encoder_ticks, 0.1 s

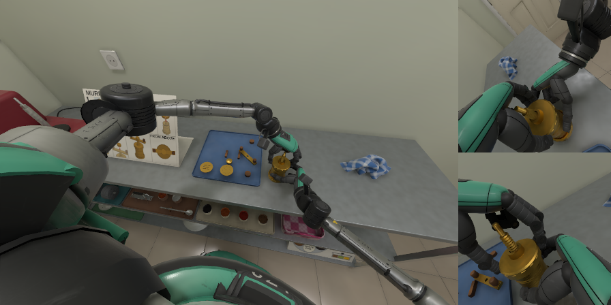R joints 29 39 -67 102 -27 -35 148, 494 -5 42, 37 79 -49, 91 -42 0, 49, tips 15 12 125, 24 76 125, 6 78 125, -10 43 56, -22 42 51. L joints 82 32 -96 86 100 -43 -33, 497 -2 96, 1 0 -100, -20 98 0, 59, tips 21 -9 125, 23 -85 126, 6 -82 125, -10 -42 56, -22 -42 51. Torso joints 307. Base. Head 23 46. Camera 101 32 559, 59 27 -76, 39 -92 -3
2379,2489,1281,3212,1738,1654,3732,49,15,12,125,24,76,125,6,78,125,-10,43,56,-22,42,51,2977,2410,953,3024,3184,1555,1673,59,21,-9,125,23,-85,126,6,-82,125,-10,-42,56,-22,-42,51,307,0,0,2048,2310,2570

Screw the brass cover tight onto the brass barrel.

2382,2492,1281,3212,1742,1660,3730,35,17,50,115,22,56,120,5,60,120,-11,43,56,-21,41,52,2936,2353,1020,2903,3304,1404,1359,44,16,-41,119,22,-64,123,6,-68,122,-10,-42,56,-22,-42,50,307,0,0,2048,2309,2570
